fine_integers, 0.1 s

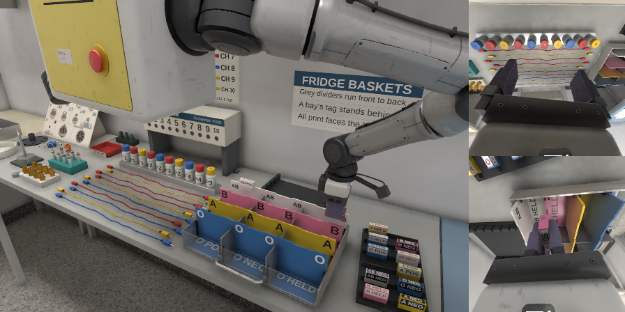R 329 -325 145, 0 0 -100, -98 -19 0, 12. L 393 369 310, 6 -6 -100, -6 -100 5, 94. Base. Camera -354 -528 609, 72 56 -41, 61 -79 -1
32928,-32495,14494,24216,-20008,8,1221,39331,36851,30991,30832,-919,901,9400,0,0,0

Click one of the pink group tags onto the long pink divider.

32395,-26976,14970,24024,-20242,25,21,39311,36878,31003,30827,-918,901,9400,-1,10,-1
